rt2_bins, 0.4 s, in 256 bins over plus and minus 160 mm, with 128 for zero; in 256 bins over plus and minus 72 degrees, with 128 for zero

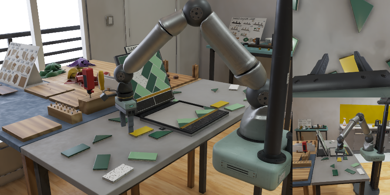R 486 269 57, 0 -1 -100, 94 -35 0, 65. Base. Camera -408 1122 581, 64 -70 -31, -74 -67 -3

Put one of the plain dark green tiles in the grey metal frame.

0 160 211 128 128 129 145 105 128 128 128
